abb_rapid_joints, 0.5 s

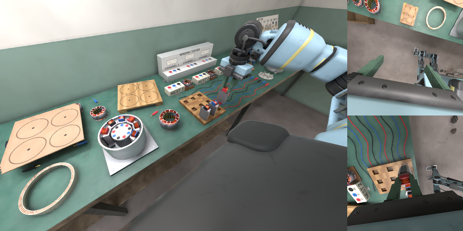R joints 141 87 -101 107 -86 99 111, 414 -507 152, 0 0 -100, -100 2 0, 24. L joints 53 127 14 104 137 -114 21, 279 432 434, 0 0 -100, 0 -100 0, 110. Torso joints 365. Base. Head -36 48. Camera 193 -47 464, 54 -39 -74, -59 -81 0
T_ROB_R: MoveAbsJ [141.3,86.9,-101.0,106.7,-85.8,99.2,111.2], vmax, fine, tool0;
T_ROB_R: g_MoveTo 23.8;
T_ROB_L: MoveAbsJ [53.1,127.2,13.8,104.0,137.4,-113.7,21.3], vmax, fine, tool0;
T_ROB_L: g_MoveTo 110.0;
Set_torso [364.8];
Set_base [0.0,0.0,0.0];
Set_head [-36.0,48.0];

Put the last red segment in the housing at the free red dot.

T_ROB_R: MoveAbsJ [152.5,77.3,-103.7,111.4,-76.5,103.8,110.7], vmax, fine, tool0;
T_ROB_R: g_MoveTo 0.0;
T_ROB_L: MoveAbsJ [53.2,127.3,13.9,103.9,137.5,-113.7,21.3], vmax, fine, tool0;
Set_base [-0.1,-0.1,0.0];
